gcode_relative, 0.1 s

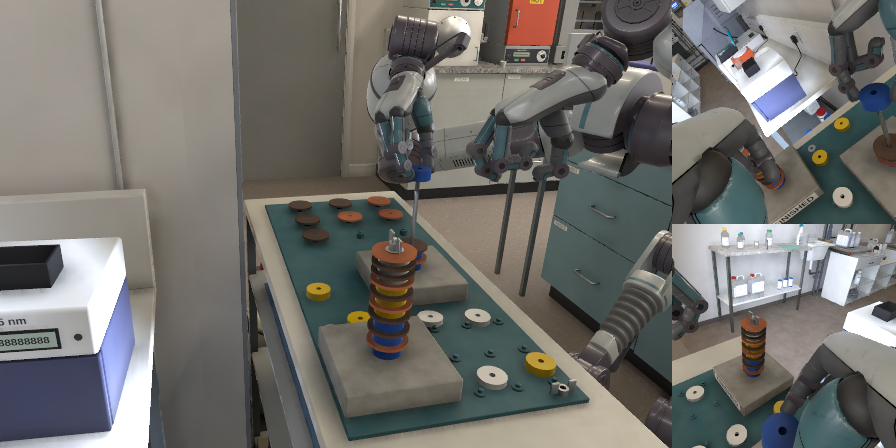R 665 -258 234, -5 42 -91, 99 13 1, 23, tips 21 28 153, 22 87 154, 9 55 85. L 675 -60 262, 0 0 -100, -85 53 0, 28, tips 25 -25 133, 25 -92 135, 8 -55 93. Camera 1363 349 506, -60 -70 -39, -77 64 3

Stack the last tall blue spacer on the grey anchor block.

T1 G91 G1 X0.0 Y0.0 Z-10.8 A0.0 B0.0 C0.0 S7.7
T2 G91 G1 X0.0 Y0.0 Z0.0 A0.0 B0.0 C0.0 S28.5
